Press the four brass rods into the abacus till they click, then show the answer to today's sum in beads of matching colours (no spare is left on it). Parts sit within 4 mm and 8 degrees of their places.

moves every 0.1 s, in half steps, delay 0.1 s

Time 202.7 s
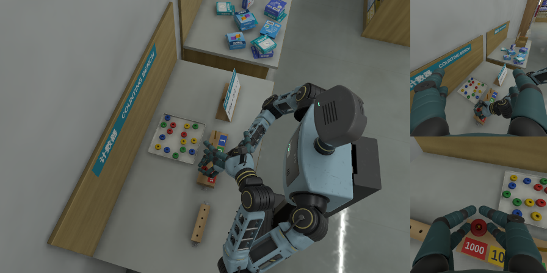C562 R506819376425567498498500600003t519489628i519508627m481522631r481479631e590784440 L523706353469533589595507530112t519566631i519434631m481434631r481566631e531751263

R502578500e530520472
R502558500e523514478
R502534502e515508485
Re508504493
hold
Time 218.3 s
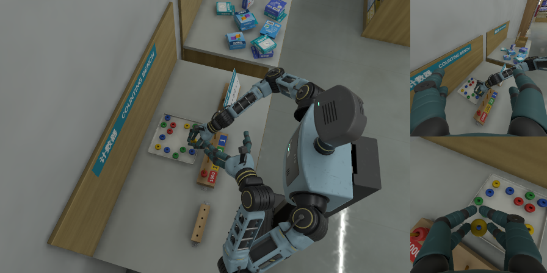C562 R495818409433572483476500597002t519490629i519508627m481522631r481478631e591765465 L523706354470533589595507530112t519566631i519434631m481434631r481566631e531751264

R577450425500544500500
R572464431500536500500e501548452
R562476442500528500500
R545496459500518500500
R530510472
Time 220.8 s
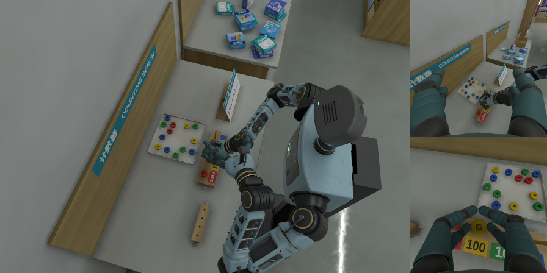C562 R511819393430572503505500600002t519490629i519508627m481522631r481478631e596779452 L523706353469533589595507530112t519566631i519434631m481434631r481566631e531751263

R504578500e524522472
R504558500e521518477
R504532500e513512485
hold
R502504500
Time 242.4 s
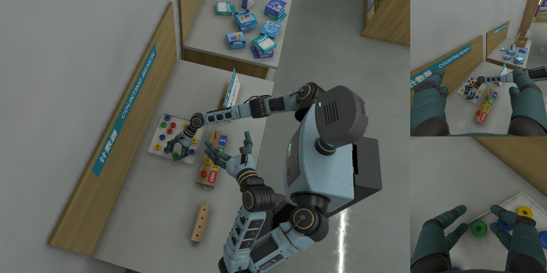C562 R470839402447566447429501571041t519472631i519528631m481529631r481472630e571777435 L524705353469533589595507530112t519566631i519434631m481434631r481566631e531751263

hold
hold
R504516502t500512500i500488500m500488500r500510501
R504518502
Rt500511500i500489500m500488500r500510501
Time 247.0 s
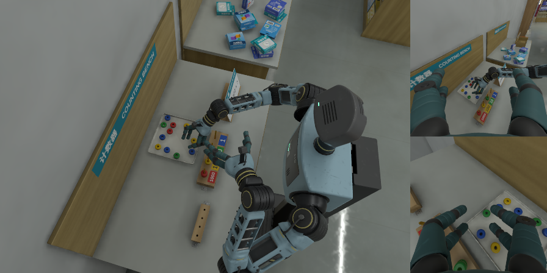C562 R489808405441570459441499581039t519472631i519528631m481527631r481473631e594777453 L523706354469533589595507530112t519566631i519434631m481434631r481566631e531751263

R445522492502452498500
R445528492502452498500
R445532492502452498500
R449542491502456498500
R457548493502462500500
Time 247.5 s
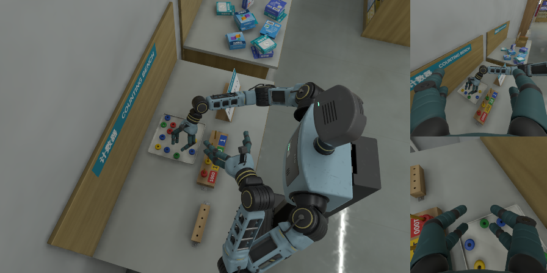C562 R478814404460571442417500556039t519472631i519528631m481527631r481473631e576773448 L523706354469533589595507530112t519566631i519434631m481434631r481566631e531751263

R472548494502472500500
R488542497502482500500
R498526498
R502514500
hold
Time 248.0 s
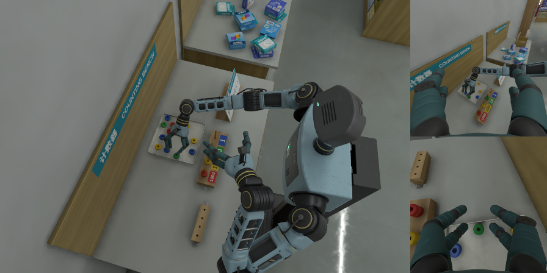C562 R472822402473572436408500539039t519472631i519528631m481527631r481473631e563768438 L523706353469533589595507530112t519566631i519434631m481434631r481566631e531751263

hold
hold
hold
R504502500 L502504500
R504516500e498514502 L504516500e500520500
R504534500e496532502 L504534500e500536500
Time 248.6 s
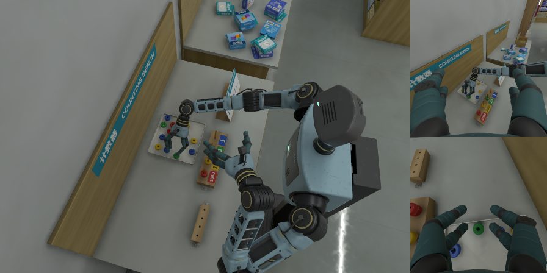C562 R472824402473572436408500539039t519472631i519528631m481527631r481473631e563768438 L523706353470533589595507530112t519566631i519434631m481434631r481566631e531751263

R502550500e496548500 L504550500e500552500
R502554500e496554498 L502556502e500558502
R502548500e498550498 L502550502e498552502
R502532500e498536500 L502532500e498536502
hold
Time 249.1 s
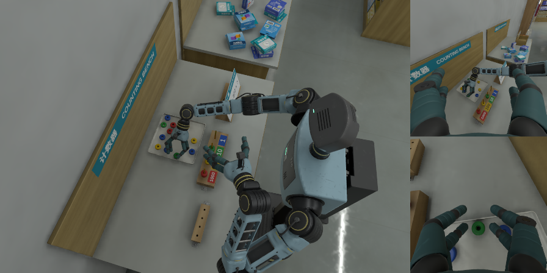C562 R472833402473572436408500539039t519472631i519528631m481527631r481473631e562777438 L523716354470533589595507530112t519566631i519434631m481434631r481566631e532760263

L504504500
hold
hold
hold
R504516500
R506534500
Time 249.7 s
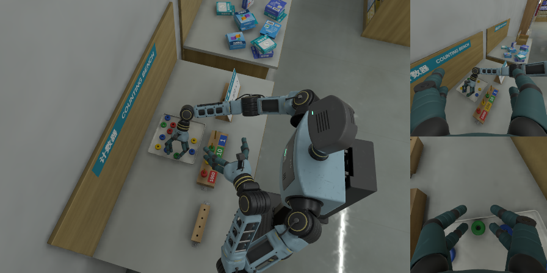C562 R472835402473572436408500539039t519472631i519528631m481527631r481473631e562779439 L523717354469533589595507530112t519566631i519434631m481434631r481566631e531762264

R506542500
R504536498
R504522500
hold
R504504500
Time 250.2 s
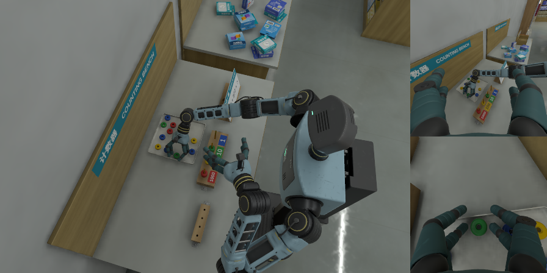C562 R473841402473572436408500539039t519472631i519528631m481527631r481473631e561780436 L523717354469533589595507530112t519566631i519434631m481434631r481566631e531762264

hold
hold
hold
R502500500t500512500i500489500m500489500r500511500
hold
Ri500489500m500489500r500511500
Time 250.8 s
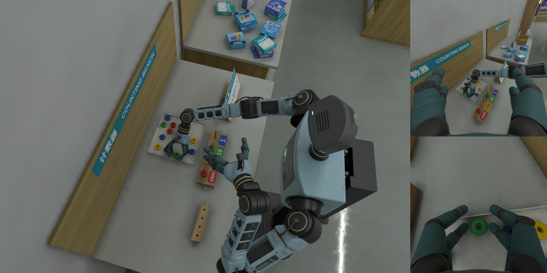C562 R473842402473572436408500539030t519478631i519524631m481524631r481476631e561780435 L523717353469533589595507530112t519566631i519434631m481434631r481566631e531762263

R502502500t500500499i500498499m500497499r500504499
Rt500500498i500496498m500492497r500509497
R502500500t500501498i500495497m500490496r500511496
R502486500
R504468502500502500500
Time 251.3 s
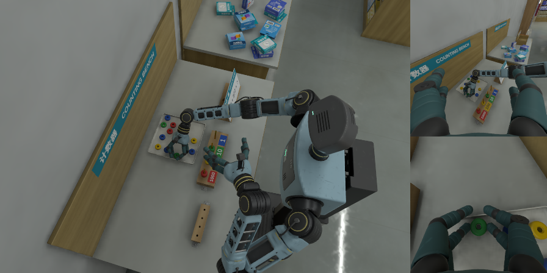C562 R473842402473572436408500539015t519484629i519515629m481522631r481478631e561780435 L523717353469533589595507530112t519566631i519434631m481434631r481566631e531762264

R512444503500510502500
R528428504500520500500
R547422507498532500500
R561424508498538500500
R567434508498542500500
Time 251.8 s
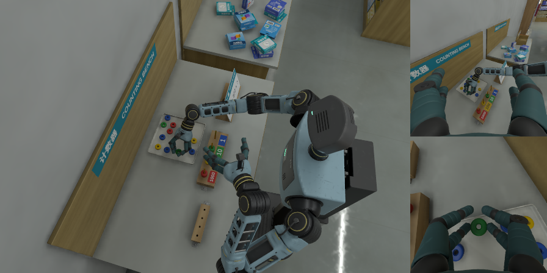C562 R476830403466572440413500550012t519484629i519513628m481522631r481478631e569783444 L523717354470533589595507530112t519566631i519434631m481434631r481566631e531762264

R569442508498544500500
R569450508498544500500
R567454506498544500500
R567458508498544500500
R569460508498544500500
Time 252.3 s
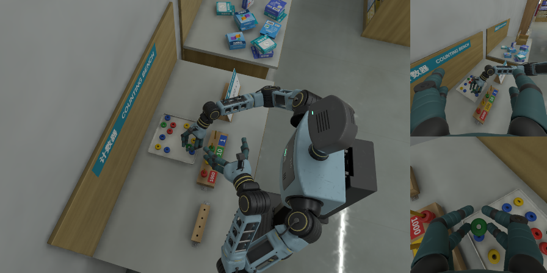C562 R488820405450572452430500572012t519484629i519513628m481522631r481478631e588785456 L523717354470533589595507530112t519566631i519434631m481434631r481566631e531762264

R571462507498546500500
R573462507500546500500
R579466509500544500500e567494514
R583468511500544500500
R581474511500538500500
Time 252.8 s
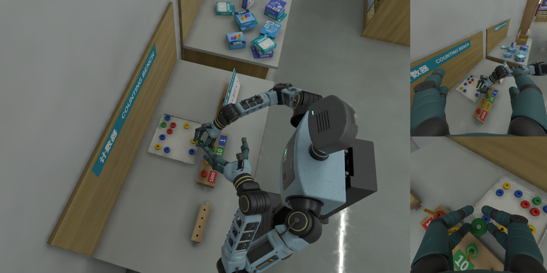C562 R502812407438572469456500590012t519484629i519513628m481522631r481478631e603784460 L523717354470533589595507530112t519566631i519434631m481434631r481566631e531762264

R573484509500532500500
R555498508500522500500
R536512506500514500500
R520514503
hold
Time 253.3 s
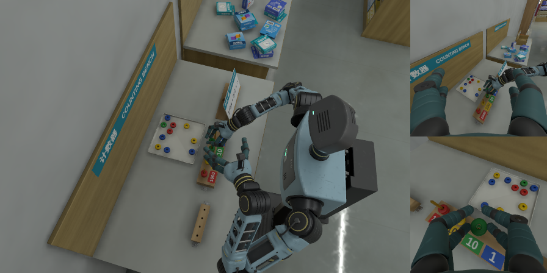C562 R516810409432571483476500597012t519484629i519513628m481522631r481478631e615783461 L523717354470533589595507530112t519566631i519434631m481434631r481566631e531762264

hold
hold
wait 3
R500500500
hold
hold
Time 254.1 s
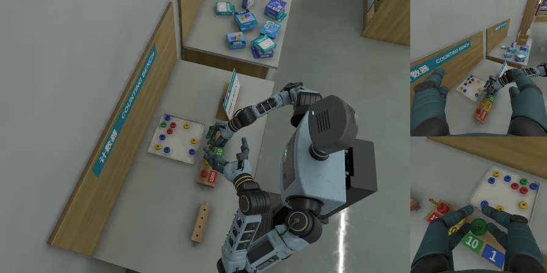C562 R516811410432572484477500597012t519484629i519513628m481522631r481478631e617783460 L523717354469533589595507530112t519566631i519434631m481434631r481566631e531762264

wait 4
R504504498
R504512498
R504522498
R504534498
R502556498
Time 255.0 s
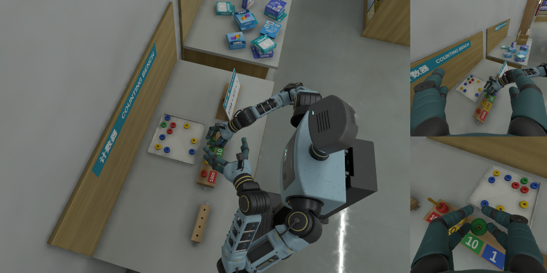C562 R516813410432572484477500597012t519484629i519513628m481522631r481478631e617784460 L523717354469533589595507530112t519566631i519434631m481434631r481566631e531762264

R502574500
R502572500e511512485
R504554500e507508489
R504530500e502502496
R504514500
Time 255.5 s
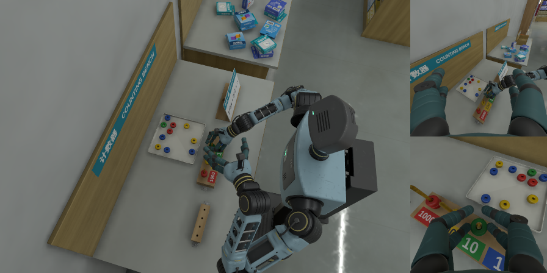C562 R516824409432572484477500597012t519484629i519513628m481522631r481478631e619786457 L523717354469533589595507530112t519566631i519434631m481434631r481566631e531762264

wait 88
R502500500
R502498500t500499501i500502501m500492498r500507498
R502496500t500493501i500509502m500499499r500501499
R502492500t500489502i500514503m500505500r500495500
R502478500t500489501i500514502m500506500r500493500
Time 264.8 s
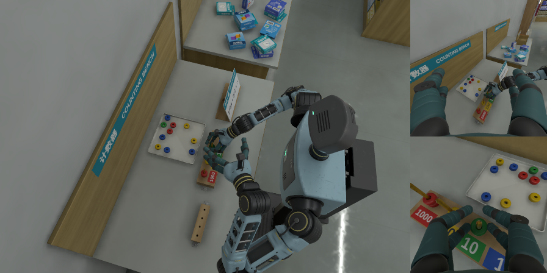C562 R516827409432572484477500597020t519481630i519516629m481523631r481478631e620786457 L523717354469533589595507530112t519566631i519434631m481434631r481566631e531762264

R500460500t500493501i500510502m500506501r500493501
R492440499i500505501m500503500r500496500
R478432499
R442450502500496500500
R408480504500492500500
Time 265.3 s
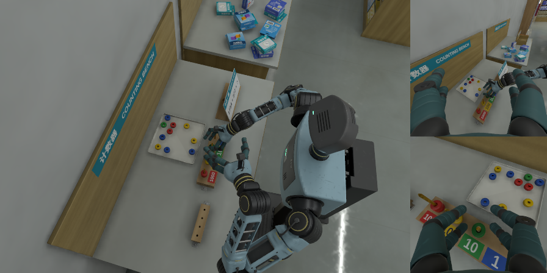C562 R515819409432572484477500597040t519472631i519528631m481528631r481471631e617785458 L523717354469533589595507530112t519566631i519434631m481434631r481566631e531762264

R384508504500490500500
R374522504500488500500e392514473
R374532502500486500500
R374536504500484500500
R378542504500484500500
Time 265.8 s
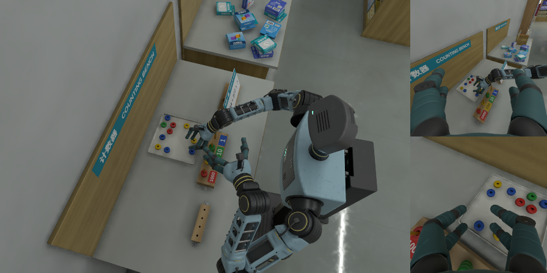C562 R493819410434572479470500596040t519472631i519528631m481528631r481471631e598789454 L523717354469533589595507530112t519566631i519434631m481434631r481566631e531762263

R378546506500486502500
R382550506500488502500
R390552505500488502500
R408550504
R430548503502494502500
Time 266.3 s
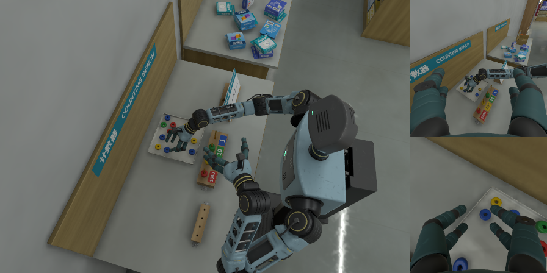C562 R466830411437572472460501592040t519472631i519528631m481528631r481471631e578787445 L523717354469533589595507530112t519566631i519434631m481434631r481566631e531762263

R456542501
R478538501
R492526503
R500514502500500500500
hold
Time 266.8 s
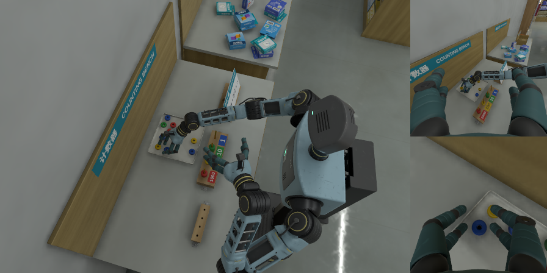C562 R458837411437572471458500591040t519472631i519528631m481528631r481471631e568785438 L523717353469533589595507530112t519566631i519434631m481434631r481566631e531762263

R502500500
hold
hold
R502514500
R500526500
R500528500
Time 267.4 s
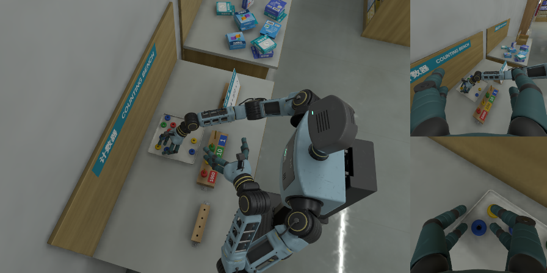C562 R458839411437572471458500591040t519472631i519528631m481528631r481471631e568785437 L523717354469533589595507530112t519566631i519434631m481434631r481566631e531762263

hold
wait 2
R504500500
hold
Rt500512500i500488500m500489500r500511500
R502502500
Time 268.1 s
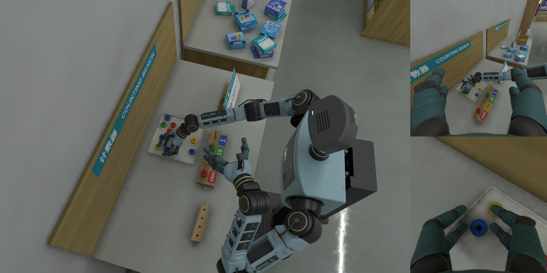C562 R458842411437572471458500591040t519472631i519528631m481528631r481471631e567785436 L523717353469533589595507530112t519566631i519434631m481434631r481566631e531762263

Ri500489500m500489500r500512500
Rm500499500r500501500
Rt500501499i500497499m500496499r500504499
Rt500504498i500493497m500490497r500509497
R502494500t500505497i500491496m500488496r500512496
R502478500
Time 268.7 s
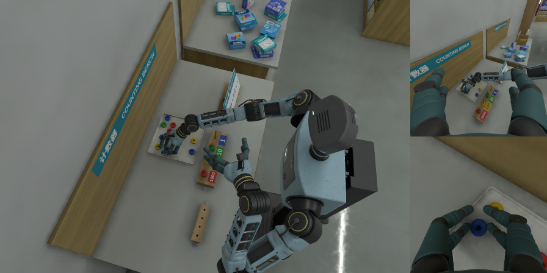C562 R458842411437572471458500591016t519484631i519516631m481522631r481478631e567785435 L523717353469533589595507530112t519566631i519434631m481434631r481566631e531762263

R510458501t500502499i500496498
R522436505t500501500
R545424509e542502555
R569420515e559502568
R590422520
